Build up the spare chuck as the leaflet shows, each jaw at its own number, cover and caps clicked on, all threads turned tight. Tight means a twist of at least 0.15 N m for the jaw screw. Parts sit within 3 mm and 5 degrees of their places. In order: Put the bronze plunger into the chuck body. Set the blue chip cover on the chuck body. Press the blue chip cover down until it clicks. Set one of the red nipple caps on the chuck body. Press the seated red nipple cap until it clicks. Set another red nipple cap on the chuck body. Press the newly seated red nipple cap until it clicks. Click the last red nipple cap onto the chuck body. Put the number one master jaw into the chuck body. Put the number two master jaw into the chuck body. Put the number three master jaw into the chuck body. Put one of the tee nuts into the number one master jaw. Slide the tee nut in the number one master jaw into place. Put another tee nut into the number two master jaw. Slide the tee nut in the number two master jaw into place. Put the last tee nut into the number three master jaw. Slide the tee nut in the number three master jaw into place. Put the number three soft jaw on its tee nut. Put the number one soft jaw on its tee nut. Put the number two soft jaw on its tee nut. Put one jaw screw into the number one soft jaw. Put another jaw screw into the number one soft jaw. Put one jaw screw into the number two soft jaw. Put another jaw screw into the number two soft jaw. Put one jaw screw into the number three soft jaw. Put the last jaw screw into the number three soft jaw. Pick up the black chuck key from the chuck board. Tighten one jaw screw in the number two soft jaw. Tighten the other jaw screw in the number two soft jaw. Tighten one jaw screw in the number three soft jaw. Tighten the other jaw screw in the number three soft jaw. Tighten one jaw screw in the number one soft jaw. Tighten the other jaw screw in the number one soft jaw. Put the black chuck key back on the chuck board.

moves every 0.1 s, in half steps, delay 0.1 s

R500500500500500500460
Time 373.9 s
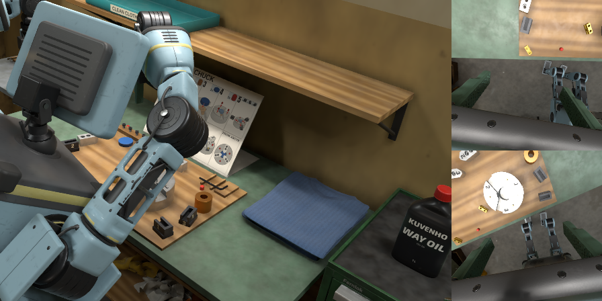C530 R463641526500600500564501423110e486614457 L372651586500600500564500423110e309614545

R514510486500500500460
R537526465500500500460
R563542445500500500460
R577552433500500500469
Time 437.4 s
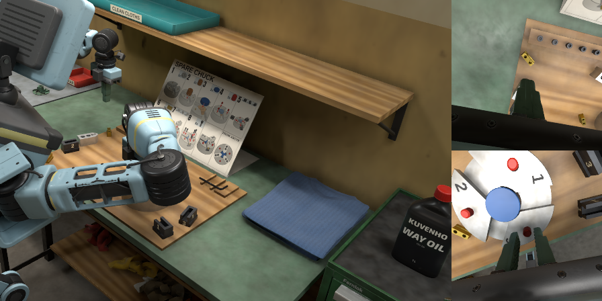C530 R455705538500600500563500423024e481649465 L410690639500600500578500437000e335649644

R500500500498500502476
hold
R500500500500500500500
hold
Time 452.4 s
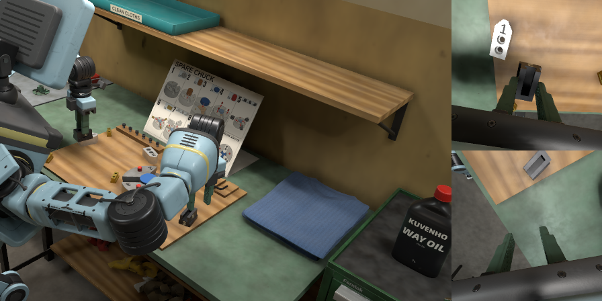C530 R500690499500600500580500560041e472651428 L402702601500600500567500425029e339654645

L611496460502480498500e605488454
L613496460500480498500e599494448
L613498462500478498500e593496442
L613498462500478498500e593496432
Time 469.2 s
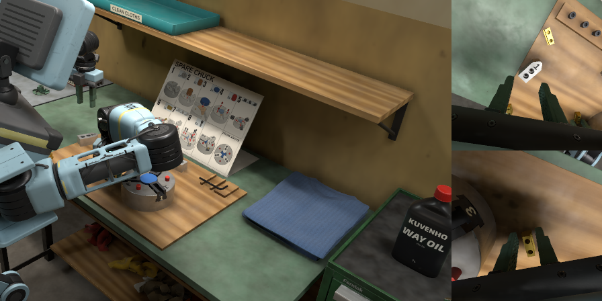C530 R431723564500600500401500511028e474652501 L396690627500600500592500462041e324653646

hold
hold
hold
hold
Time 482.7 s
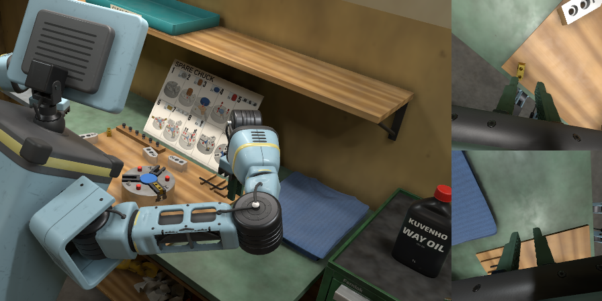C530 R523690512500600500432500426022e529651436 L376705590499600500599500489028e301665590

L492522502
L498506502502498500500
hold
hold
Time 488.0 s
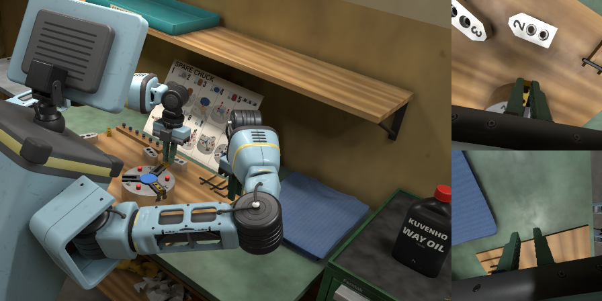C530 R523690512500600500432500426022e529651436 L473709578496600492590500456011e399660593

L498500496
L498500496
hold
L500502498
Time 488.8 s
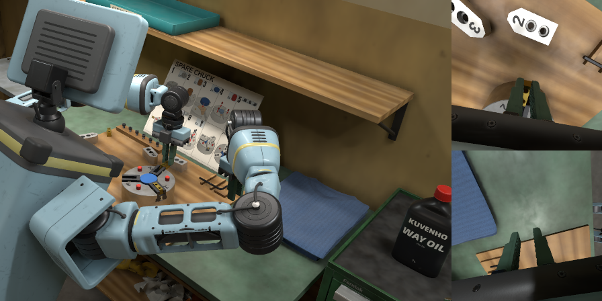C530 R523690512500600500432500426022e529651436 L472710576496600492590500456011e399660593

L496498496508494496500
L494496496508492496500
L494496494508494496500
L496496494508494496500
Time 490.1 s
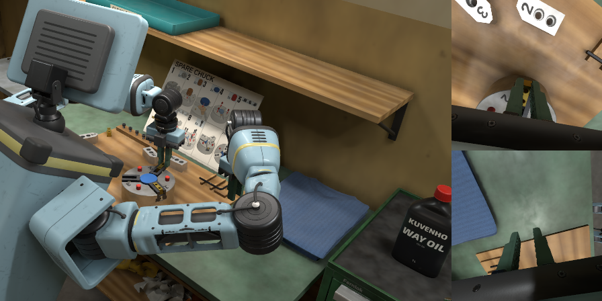C530 R523690512500600500432500426022e529651436 L470709572500600500593500462018e396659595

hold
L500498500
L500492500
L500486498
L498488492
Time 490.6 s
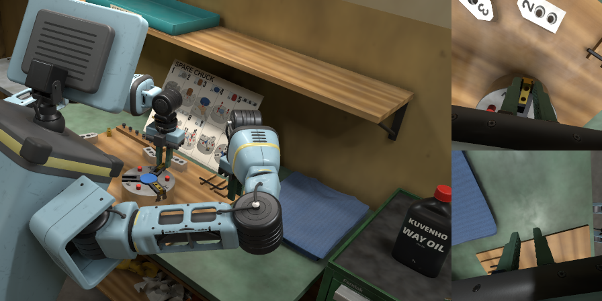C530 R523690512500600500432500426022e529651436 L470708571500600500593500462020e397658594

L494496486
L496504490
L498506496
hold
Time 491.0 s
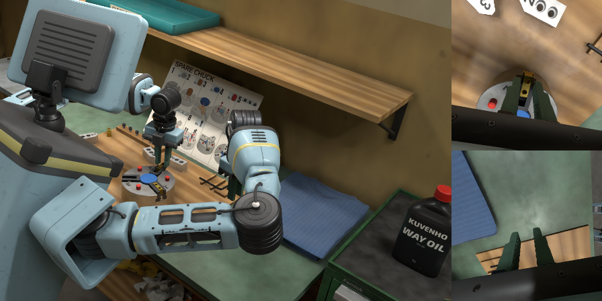C530 R523690512500600500432500426022e529651436 L469707569500600500593500462020e396658594

L500502500
L500502500500500500480
hold
hold
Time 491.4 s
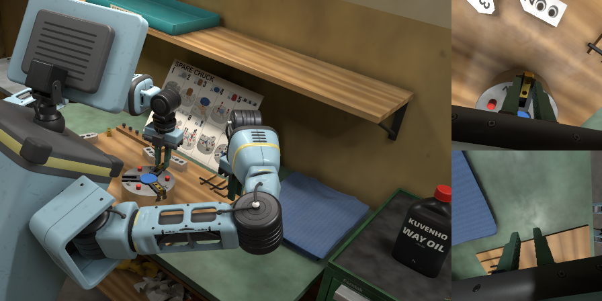C530 R523690512500600500432500426022e529651436 L469708569500600500593500462012e396658595

hold
hold
L496500492
L494500486e498492500
L494500484
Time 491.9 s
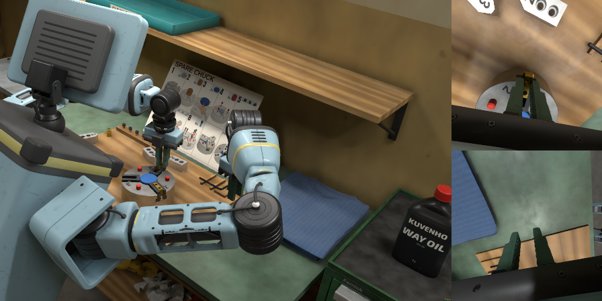C530 R523690512500600500432500426022e529651436 L468708569500600500593500462011e396658595

L494500484
L494500484
L494500486
L496500490
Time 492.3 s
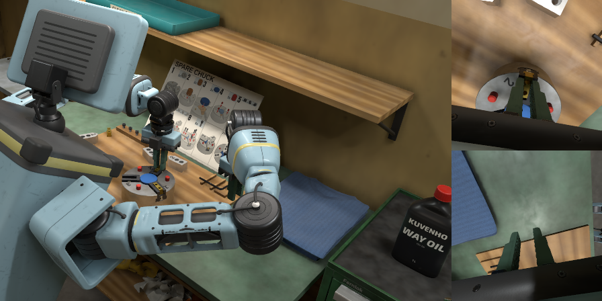C530 R523690512500600500432500426022e529651436 L467708565500600500593500462011e396657594

hold
L500500500
L500500500500500500511
hold
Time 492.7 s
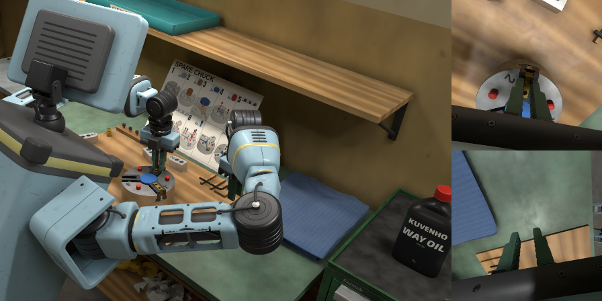C530 R523690512500600500432500426022e529651436 L467708564500600500593500462011e396657594

hold
hold
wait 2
L500488500
L498476504500504500506
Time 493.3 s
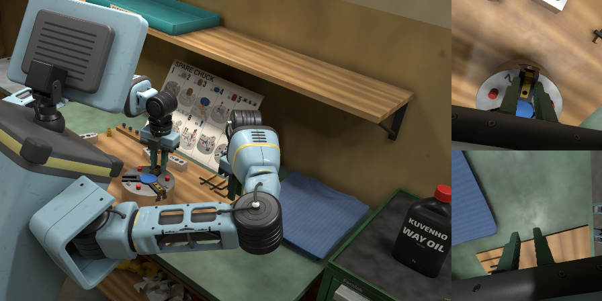C530 R523690512500600500432500426022e529651436 L466708564500600500593500462022e396657594

L488466518500518500500
L475464534500534500500
L461480553500552500500
L451500567500566500500e441508531
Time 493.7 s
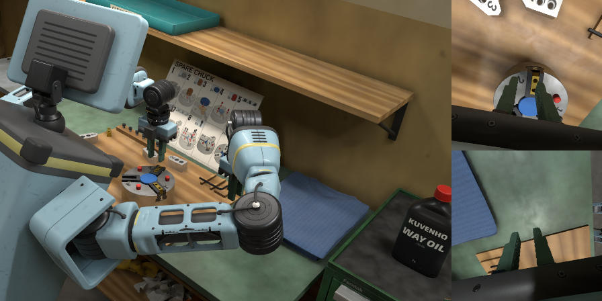C530 R523690512500600500432500426022e529651436 L463701569500600500584500446028e393655596

L447510575500572500500e431514533
L445510575500574500500e433516529
L445512573500574500500e434514523
L445514571500574502500
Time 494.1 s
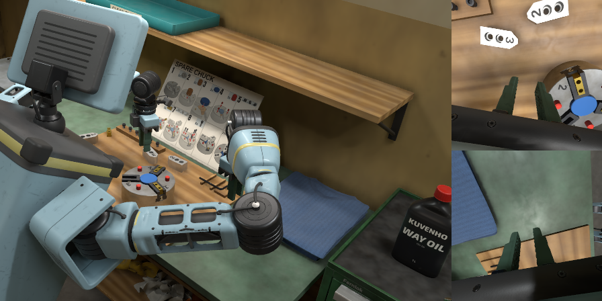C530 R523690512500600500432500426022e529651436 L451702585500600500544500410028e379657603

L447512573500574500500
L447512573500572500500
L445512575500574500500
L447510573502574500500
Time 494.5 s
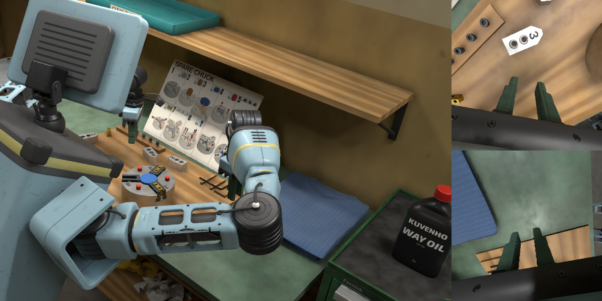C530 R523690512500600500432500426022e529651436 L439705601500600500490500400028e365661607

L447512573502574500500e450508505
L445512573500574502500e452506503
L445510573500574500500e456506501
L447510573500574500500e458506499
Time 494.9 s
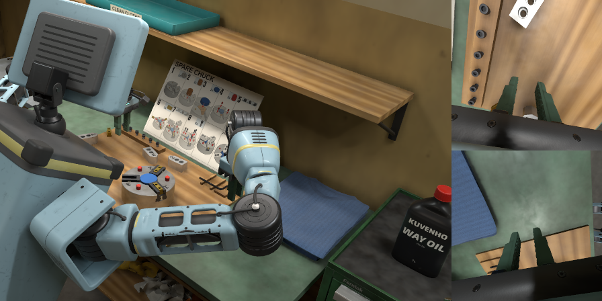C530 R523691512500600500432500426022e529652436 L427708617500600499439499420028e353664608

L447514575502574500500e464506499
L447514571502570500500e466510499
L457508557500558500500e476508498
L471504539500542500500e484504498
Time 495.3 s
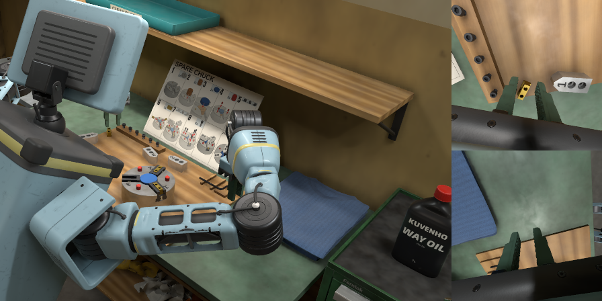C530 R523691512500600500432500426022e529652436 L416710633500600500408500461028e344665608

L486502520502522500500e490500498
L496502506502508500500e498498500
hold
hold
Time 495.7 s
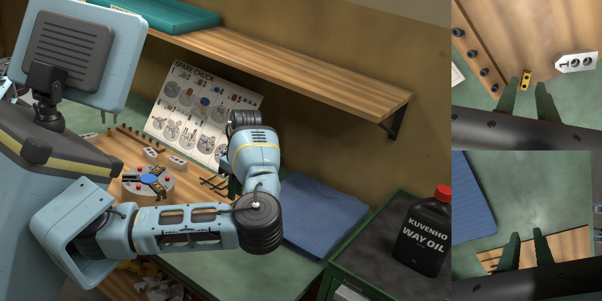C530 R523690512500600500432500426022e529651436 L413711636500600500403500476028e342666607

L500528500
L500552498
L498556498
L498544500
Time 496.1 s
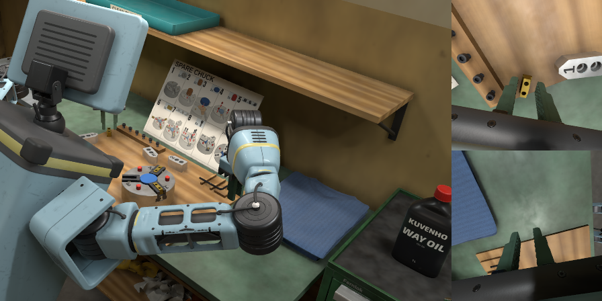C530 R523690512500600500432500426022e529651436 L413718636500600500403500476028e342668607

L500526500
hold
hold
L500500500498500500472
L500500500
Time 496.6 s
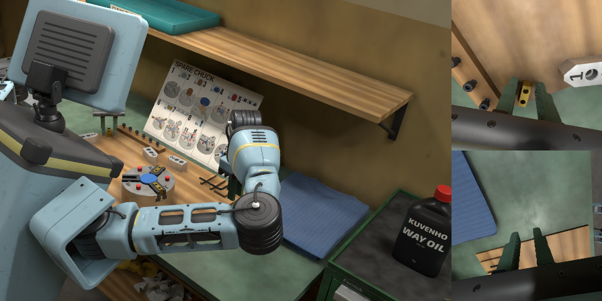C530 R523690512500600500432500426022e529651436 L413722636500600500403500475028e342671607

hold
hold
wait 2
L500490500
L502478496500502500500
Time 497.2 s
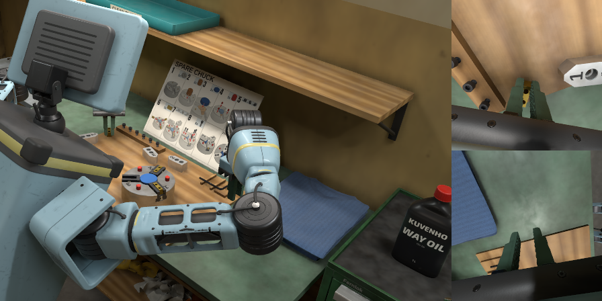C530 R523690512500600500432500426022e529651436 L413722636500600499403500475011e342671607

L506462476502514500500
L511452450500528500500
L515460424500540500500e494478498
L518476406500550500500
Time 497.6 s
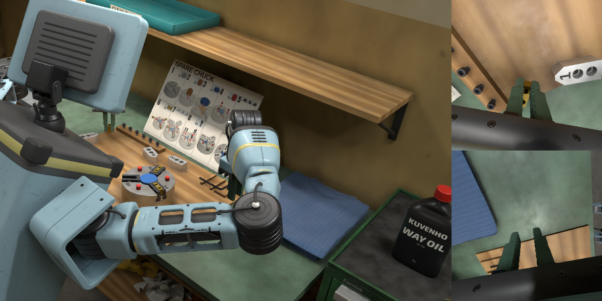C530 R523690512500600500432500426022e529651436 L414715631500600500401500486011e341668607

L520486400500556500500
L520490398498556500500
L522488398498556500500
L520488398498554500500
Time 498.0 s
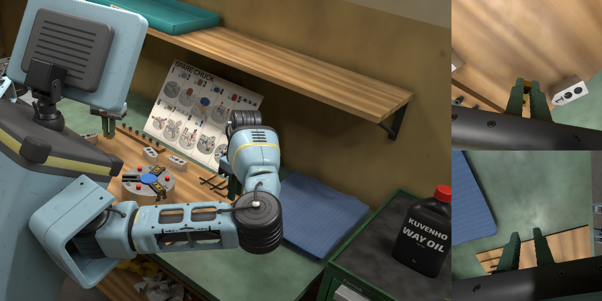C530 R523690512500600500432500426022e529651436 L418711610500600501403500525011e342666607

L520486398498554500500e534490503
L520486398498556500500e546486501
L520486398500556500500e550490501
L522484400500554500500e558488499
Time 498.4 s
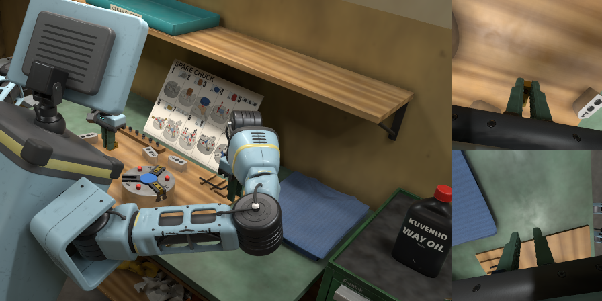C530 R523691512500600500432500426022e529652436 L423709587500600500422500563011e350665608

L520490400498554502500e566492497
L522488400498556500500e570486493
L520488398500556500500
L520488404500552500500
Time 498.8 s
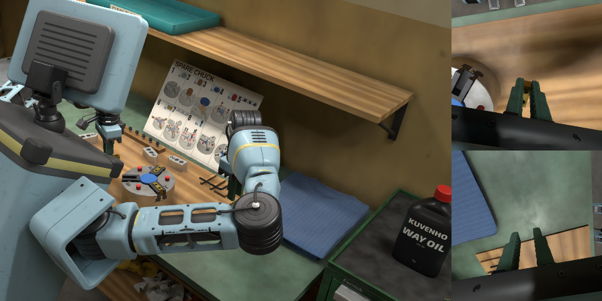C530 R523690512500600500432500426022e529651436 L428706565500600500455500589011e364662607

L515494422498542500500
L511496446498530498500
L505498472498516498500
L502500490
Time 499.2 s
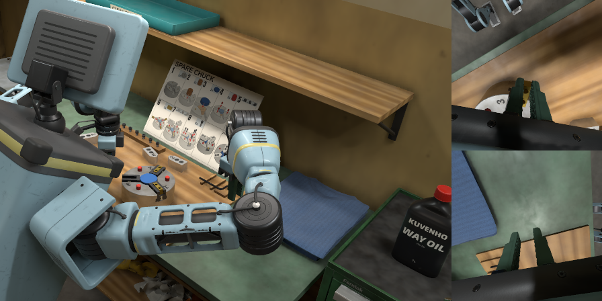C530 R523690512500600500432500426022e529651436 L431704548500600500485500599011e379660603

hold
hold
hold
L500504502502500498500
L500510502502502498500
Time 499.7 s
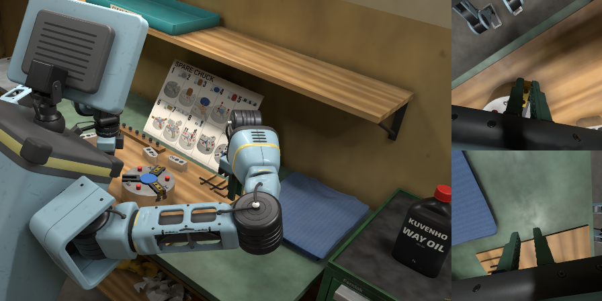C530 R523690512500600500432500426022e529651436 L431704547500600500488500599011e379661603

L500512502500504496500
L500510500500504494500
L500510500500502494500
L500510502500502496500
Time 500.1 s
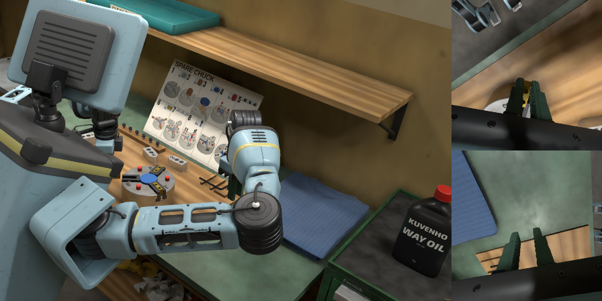C530 R523690512500600500432500426022e529651436 L431707547504600500490500599011e378662604

L502512502502504496500
L502512502502504494500
L502510500500504494500
L502506502
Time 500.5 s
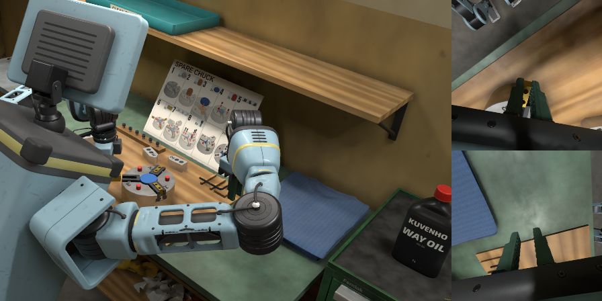C530 R523690512500600500432500426022e529651436 L432709548508600501492500600011e377664604

L502504500
L504502500
L506500500
L504500502
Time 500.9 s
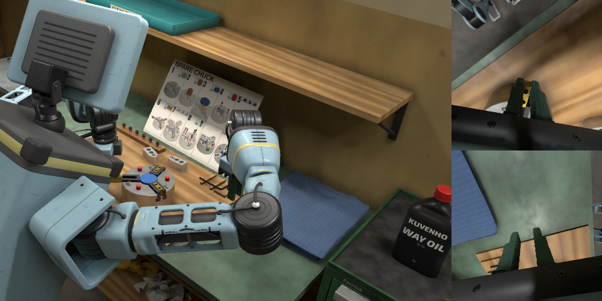C530 R523690512500600500432500426022e529651436 L432710548508600501493500600011e377665604

hold
L504502502
L504502502
L504502502
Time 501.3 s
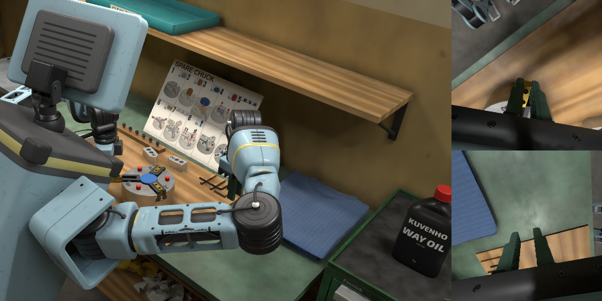C530 R523690512500600500432500426022e529651436 L433710548508600501493500600011e377665604

L504500502
L506498500500498502500
L506498498500496506500
L506496498500494510500
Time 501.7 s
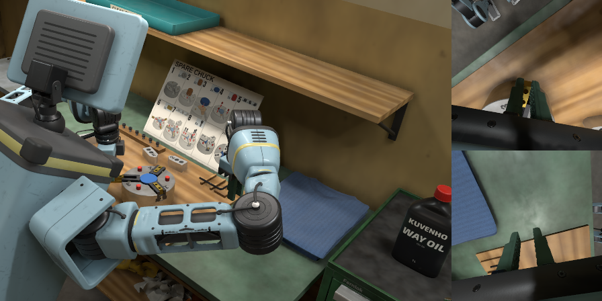C530 R523690512500600500432500426022e529651436 L434710548507600501492500600011e378665604

L508496498498492510500
L508496498498494508500
L504496500500496504500
hold
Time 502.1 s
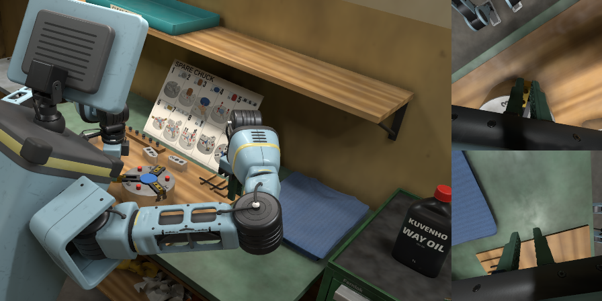C530 R523690512500600500432500426022e529651436 L435710548500600500487500599011e382664603

L500498500500500500500
hold
L502500500
L508500502e502490498
L514498502e508492496
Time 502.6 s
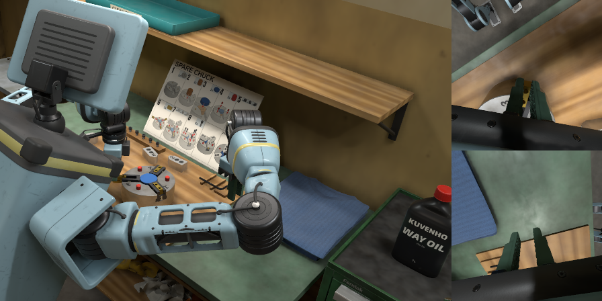C530 R523690512500600500432500426022e529651436 L436710548500600500487500599011e382664602

L514498502
L514500502500500500510
L508500500500500500509
L502500500
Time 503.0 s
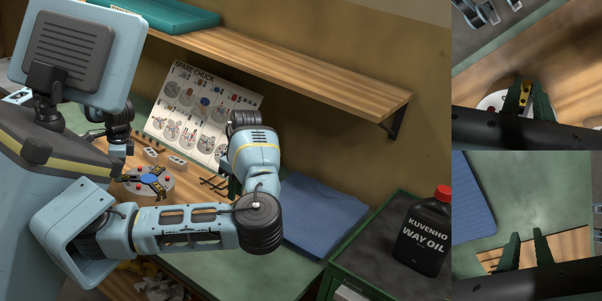C530 R523690512500600500432500426022e529651436 L439709548500600500487500599021e384663602

hold
L500498500
L500490500
L502484500
L510488502
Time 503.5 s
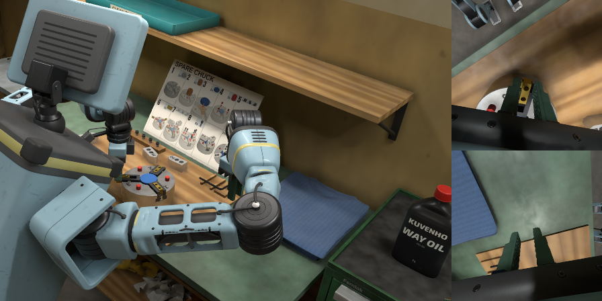C530 R523690512500600500432500426022e529651436 L439708548500600500487500599020e384663601

L514496502
L512504502
L506508502
hold
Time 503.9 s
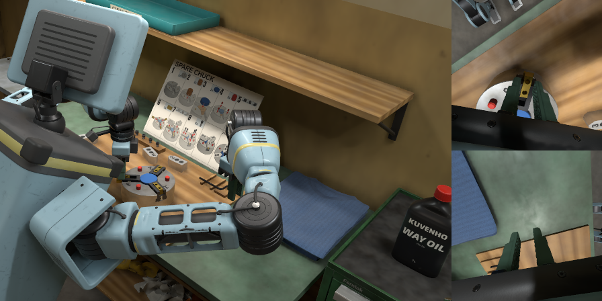C530 R523690512500600500432500426022e529651436 L441708549500600500487500599020e386662601

hold
L500502500500500500480
hold
hold
hold
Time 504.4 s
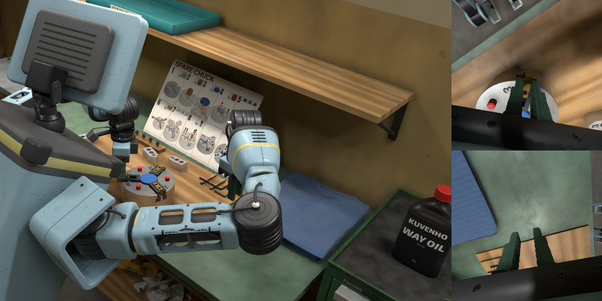C530 R523690512500600500432500426022e529651436 L441708549500600500487500599012e386663601

hold
L506500500
L514500502
L518500502
L518500502
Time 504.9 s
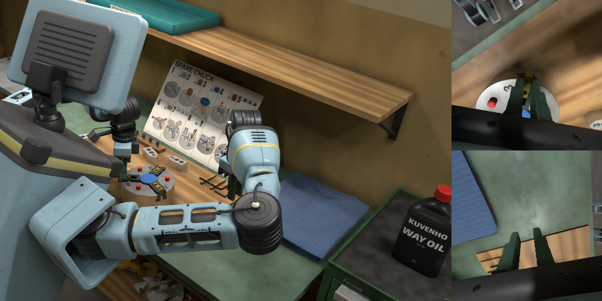C530 R523690512500600500432500426022e529651436 L443708549500600500487500599012e387663600

L518500502
L516500502
L510500502
hold
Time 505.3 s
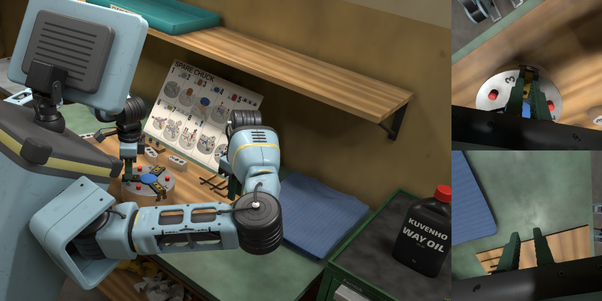C530 R523690512500600500432500426022e529651436 L446708549499600500487500599011e389663599

L502500500
L500500500500500498511
hold
hold
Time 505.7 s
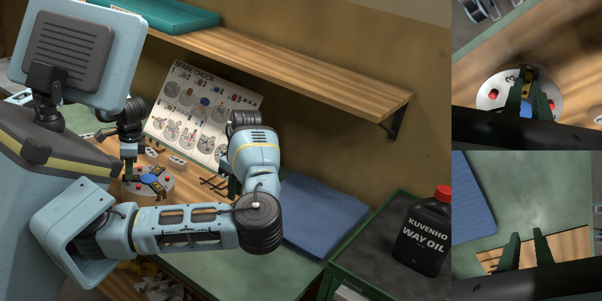C530 R523690512500600500432500426022e529651436 L447708549500600500488500599022e389663599

hold
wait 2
L500490500
L500476504500496500525
L504464516500482500500
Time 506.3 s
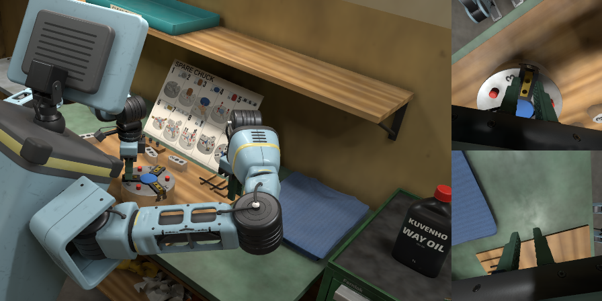C530 R523690512500600500432500426022e529651436 L447706549500600500487500599022e389663599

L507462534500464500500e484472504
L509480552500446500500e476482508
L511500566500432500500e474496510
L511510572500424502500e474498510
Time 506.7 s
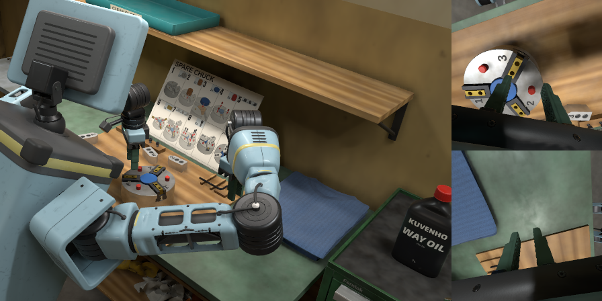C530 R523690512500600500432500426022e529652436 L448701558500600500457500590047e386658600

L511512574500422500500
L513512572502424500500
L513512570502424500500
L511512570500424500500
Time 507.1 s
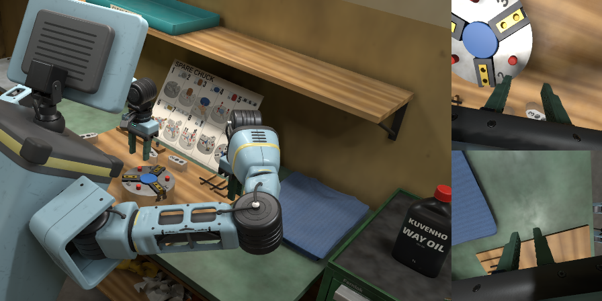C530 R523690512500600500432500426022e529651436 L451703574500600500414500551047e381659602

L511512572500424500500e488500504
L511512574502422500500e494498502
L513510572502424500500e494502502
L513512572500424500500e502504500
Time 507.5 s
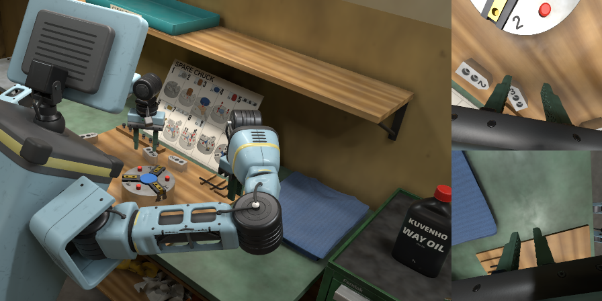C530 R523690512500600500432500426022e529651436 L453706589500600500400500495047e378660603

L511508568500428500500e502504500
L509508554502442500500e506498498
L507508538502460500500
L504498520502480498500
